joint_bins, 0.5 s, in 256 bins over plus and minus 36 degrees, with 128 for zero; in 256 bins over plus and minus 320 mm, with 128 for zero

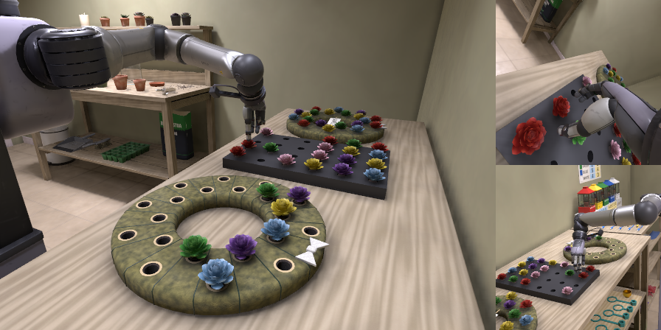R joints 97 -13 -80 119 122 -96 -116, 394 -380 938, 0 0 -100, 99 17 0, 59, tips 12 3 105, 20 75 105, 5 75 105, -8 34 55. Torso joints 768. Base. Camera -339 -690 1177, 84 37 -39, 40 -91 1

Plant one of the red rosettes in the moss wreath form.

137 128 139 125 121 135 118 189 128 128 128 128 128 128 128 128 128 128 128 128 128 128 128 128
